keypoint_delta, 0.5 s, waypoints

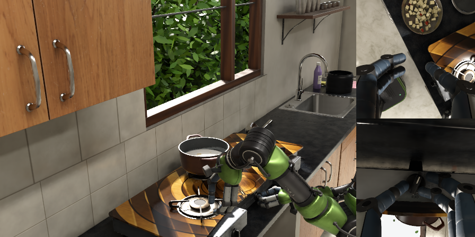R 305 829 1449, -75 38 54, -53 14 -84, 19, tips 0 -19 144, 12 24 146, -12 10 142. L 84 588 993, -30 95 5, -39 -17 90, 31, tips 0 25 145, 12 -24 147, -12 -24 147. Base. Camera 1638, -1 32 95, 100 4 0

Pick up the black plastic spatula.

R498499502504502505496502495t500497501i500497500m500511505 L500500500498499504502501496t500500500i500500500m500500500 B500500500
